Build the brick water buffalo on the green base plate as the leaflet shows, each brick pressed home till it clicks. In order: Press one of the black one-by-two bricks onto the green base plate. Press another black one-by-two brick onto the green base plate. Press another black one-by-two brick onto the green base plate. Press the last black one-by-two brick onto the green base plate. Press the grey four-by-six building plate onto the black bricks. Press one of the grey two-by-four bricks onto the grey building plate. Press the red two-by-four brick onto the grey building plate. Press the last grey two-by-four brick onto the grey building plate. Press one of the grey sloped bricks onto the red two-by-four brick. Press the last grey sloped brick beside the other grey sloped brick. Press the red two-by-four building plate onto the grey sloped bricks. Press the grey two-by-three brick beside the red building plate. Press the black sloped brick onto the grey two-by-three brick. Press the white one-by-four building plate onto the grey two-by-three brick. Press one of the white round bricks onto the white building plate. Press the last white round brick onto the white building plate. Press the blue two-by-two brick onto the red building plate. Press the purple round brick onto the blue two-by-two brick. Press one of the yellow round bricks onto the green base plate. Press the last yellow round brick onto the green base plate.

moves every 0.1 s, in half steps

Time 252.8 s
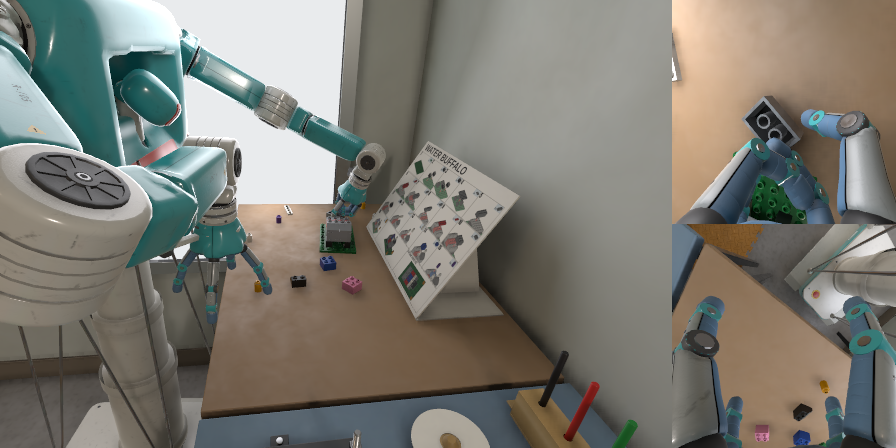C525 R459590379500600500495500600126t500427623i572500623m500572623r428500623e454529308 L509613512467591523559501580046t500530623i483500579m500470623r511500602e461536513

hold
Lt500492500m500510500r504500493
Lm500509501
Lm500509500
Lm500507500
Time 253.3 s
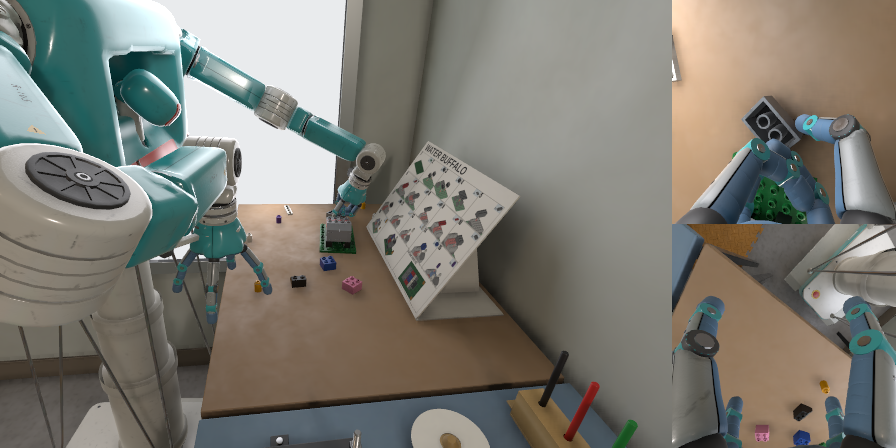C525 R459590379500600500495500600126t500427623i572500623m500572623r428500623e454529308 L509613512467591523559501581031t500523623i483500578m500478624r511500600e461536513

Lr504500495
Lt500498500m500508499
Lt500496499m500510498
Lt500493498m500512496
Lt500491497m500513495
Lt500489496m500513494
Lt500488495m500512494
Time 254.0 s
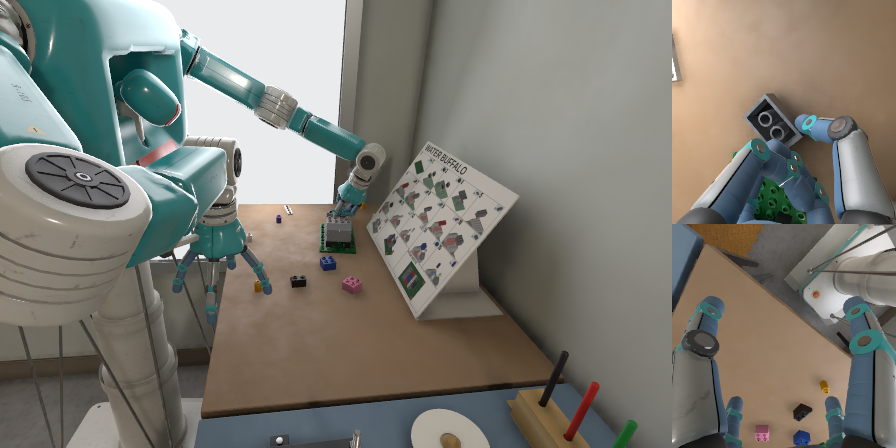C525 R459590379500600500495500600126t500427623i572500623m500572623r428500623e454529308 L509613512467591523559501581027t500523624i483500578m500482624r511500600e461536513

hold
L500494500
L506476494501500498500
L512456486499498497500
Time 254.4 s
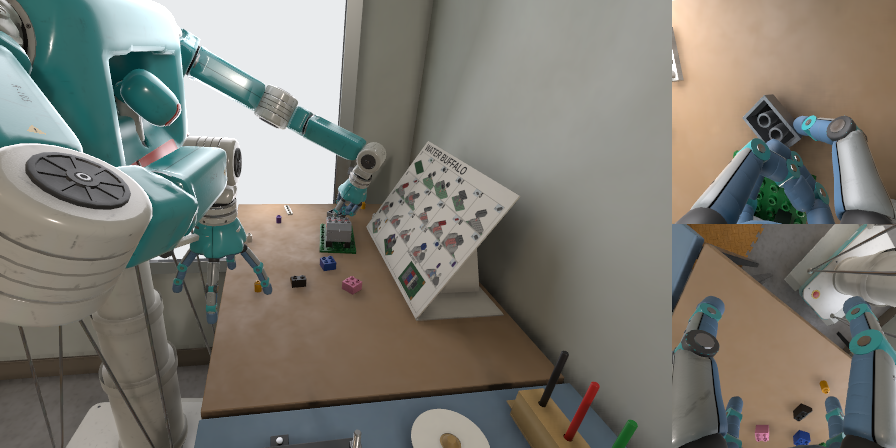C525 R459590379500600500495500600126t500427623i572500623m500572623r428500623e454529308 L510611512467591524559500581027t500521623i483500578m500481625r511500600e461536513

L515442469494494490500
L515434453488490484500
L509434439485488478500
L501440428483486472500e488494546
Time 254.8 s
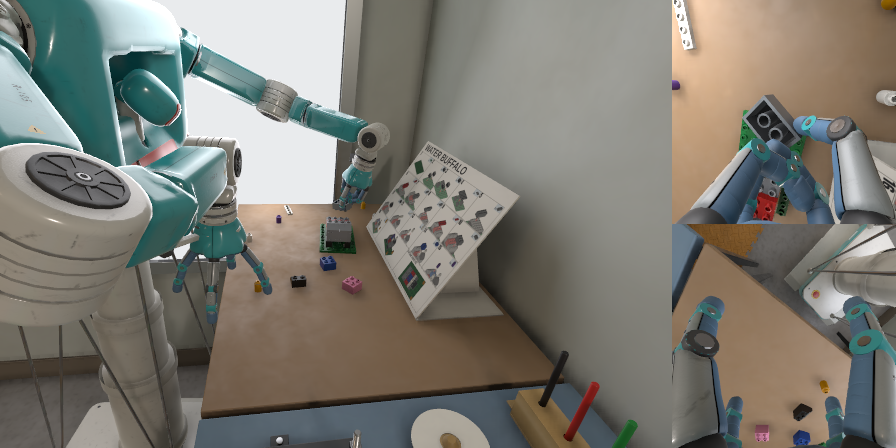C525 R459590379500600500495500600126t500427623i572500623m500572623r428500623e454529308 L514599502477596515554500584027t500521623i483500578m500481625r511500600e460533521

L493448427483484472500e481502542
L485454428483484472500
L479460431484484471500
L474462435485484469500
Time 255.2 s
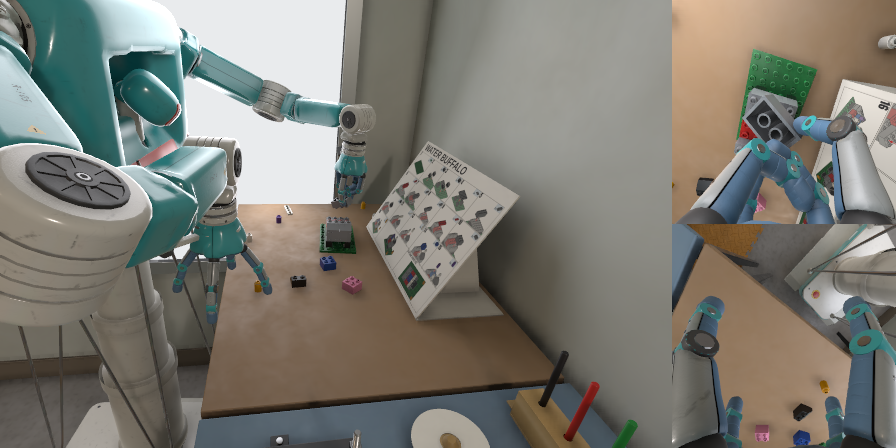C525 R459590379500600500495500600126t500427623i572500623m500572623r428500623e454529308 L512589486498600502543500590027t500521623i483500578m500481625r511500600e456535529

L472464439485484469500
L471468441487484470500
L470470442490484469500
L470470442490484469500
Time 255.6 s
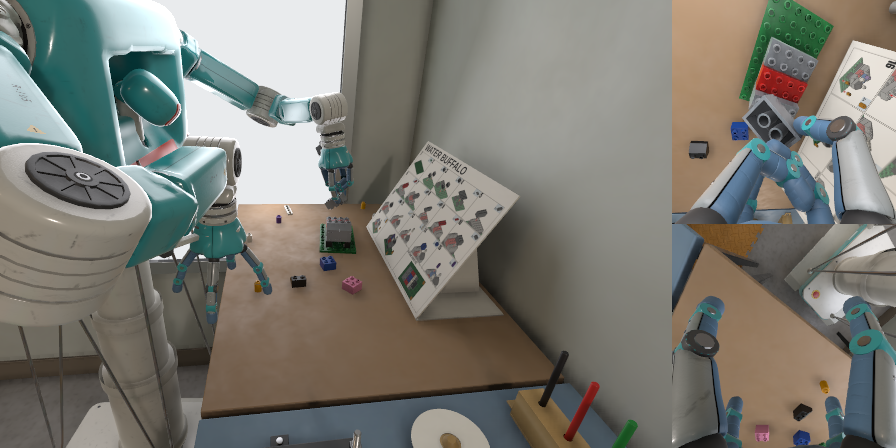C525 R459590379500600500495500600126t500427623i572500623m500572623r428500623e454529308 L506582473522597494532499595027t500521623i483500578m500481625r511500600e451540533

L468472443490484469500
L465476444491484467500
L462480445493484467500
L459482445495484468500
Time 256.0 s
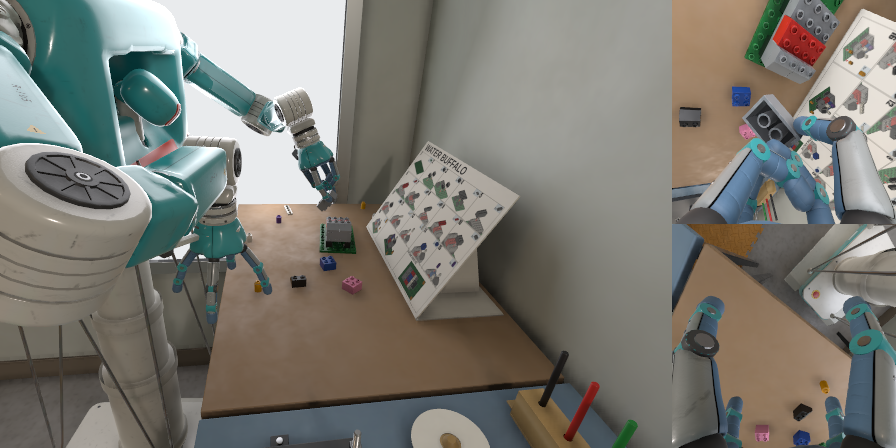C525 R459590379500600500495500600126t500427623i572500623m500572623r428500623e454529308 L499577460546588491520499598027t500521623i483500578m500481625r511500600e448546530

L453488449495484468500
L446498454495484468500
L437510465496484466500
L432522474499484465500
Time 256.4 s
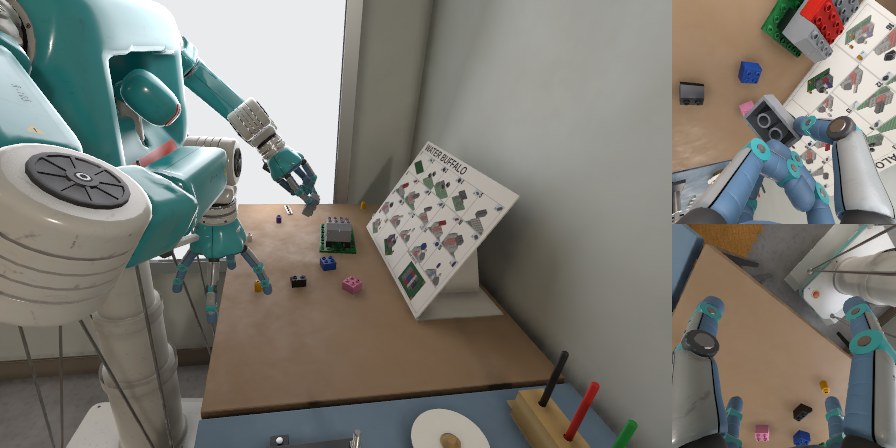C525 R459590379500600500495500600126t500427623i572500623m500572623r428500623e454529308 L488577451567574495508499600027t500521623i483500578m500481625r511500600e444554523

L435538482499484465500
L439554487501484466500
L450566491501484469500
L464574494500486470500
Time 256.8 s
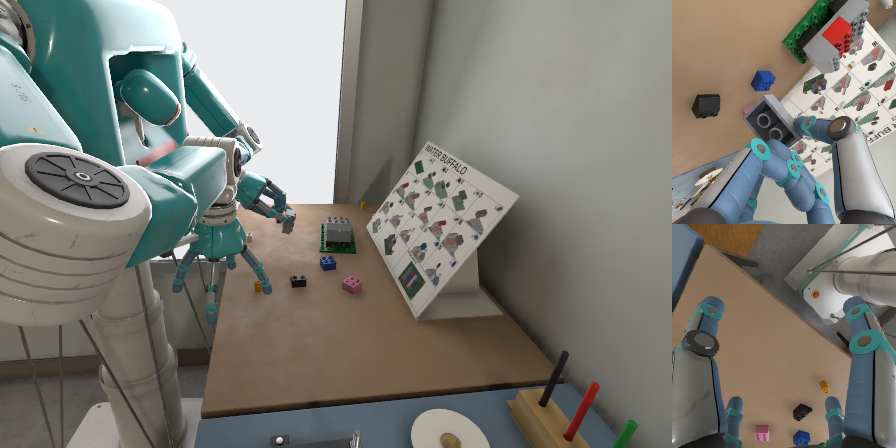C525 R459590379500600500495500600126t500427623i572500623m500572623r428500623e454529308 L476588448583555504496499600027t500521623i483500578m500481625r511500600e434564517

L479572497500490475500
L488562498502492480500
L494550499502494488500
L498536499501496494500
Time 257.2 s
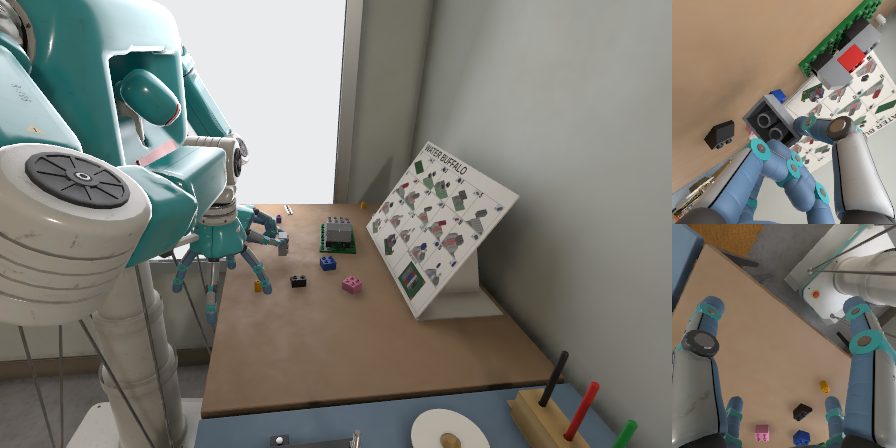C525 R459590379500600500495500600126t500427623i572500623m500572623r428500623e454529308 L472602447590542511489499599027t500521623i483500578m500481625r511500600e426570513

L500518500
hold
L500498500500500500500
hold
L499500502
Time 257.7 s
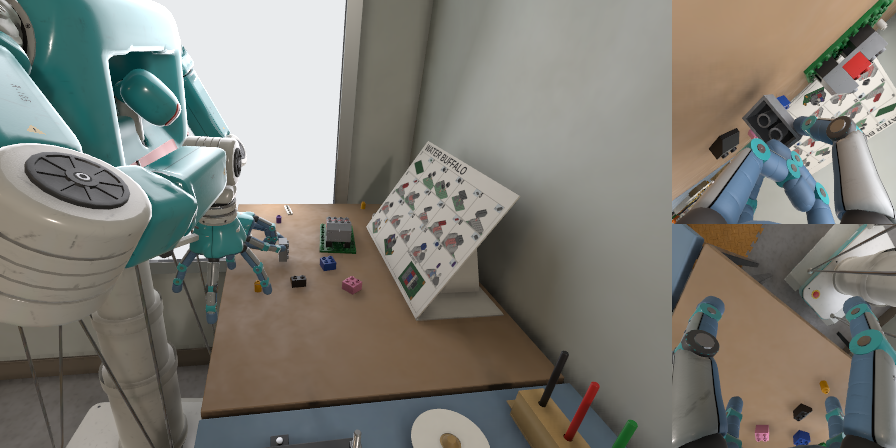C525 R459590379500600500495500600126t500427623i572500623m500572623r428500623e454529308 L473604447591541511488499599027t500521623i483500578m500481625r511500600e426570512

L497508501499500497500e503498499
L498516499497500496500
L500514500
L500508500
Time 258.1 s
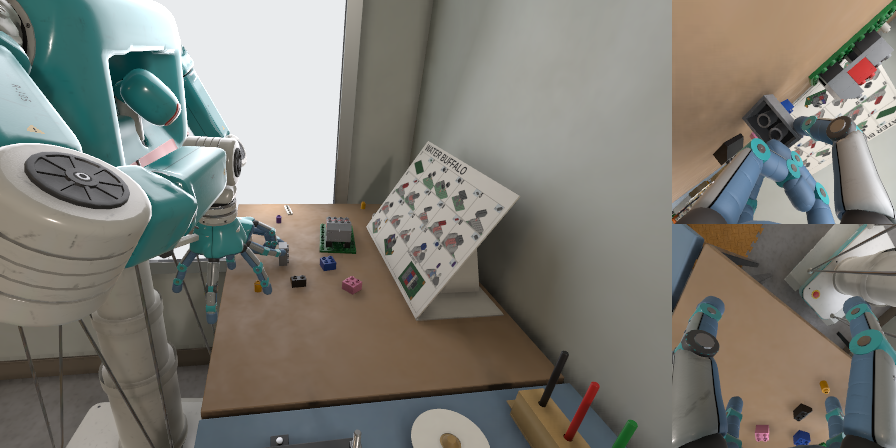C525 R459590379500600500495500600126t500427623i572500623m500572623r428500623e454529308 L472608447591539511488500599027t500521623i483500578m500481625r511500600e425571512

L500502500
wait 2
Lt500517499m500490500
Lt500515498m500492499
Lt500513497m500492499
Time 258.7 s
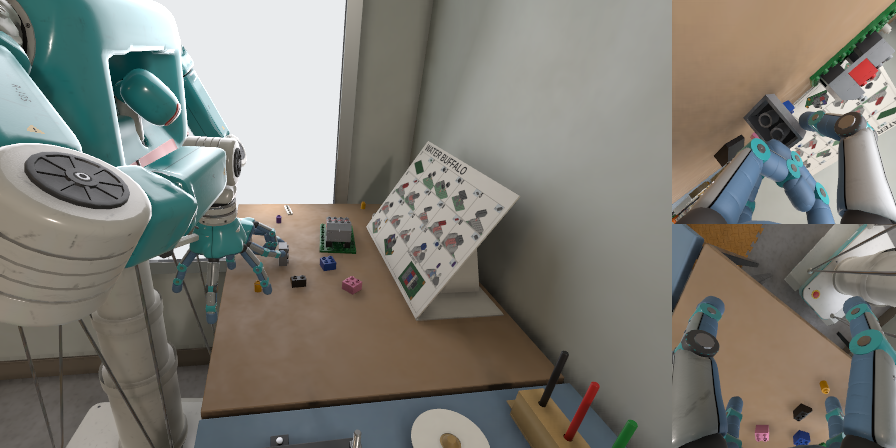C525 R459590379500600500495500600126t500427623i572500623m500572623r428500623e454529308 L473608447591539511488500599041t500531622i483500578m500477624r511500600e425571512

Lt500508499m500490499
Lt500501502m500492500
Lt500498502
Lt500496502m500498500
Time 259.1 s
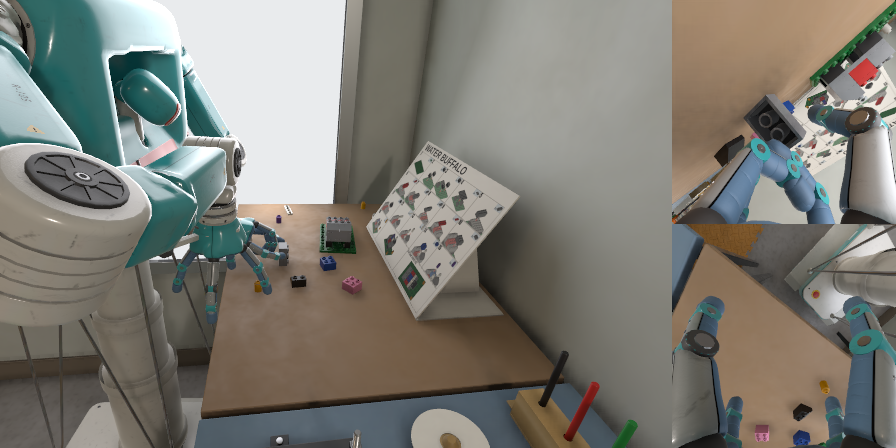C525 R459590379500600500495500600126t500427623i572500623m500572623r428500623e454529308 L473608447591539511488500599055t500536622i483500578m500468623r511500600e425571512

hold
hold
hold
hold
L493494501500496509500
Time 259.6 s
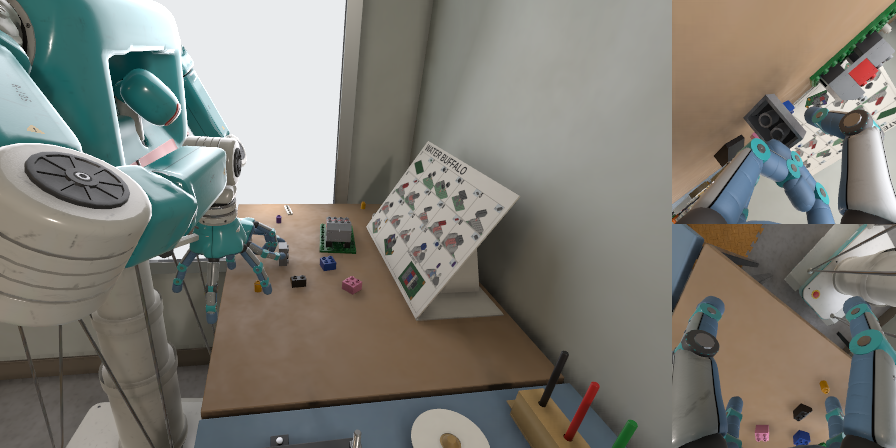C525 R459590379500600500495500600126t500427623i572500623m500572623r428500623e454529308 L473608447591539511488500599053t500534623i483500578m500467623r511500600e425571512

L489488503499492518500
L492486502497494526500
L497490501494496531500
L500492500494498536500
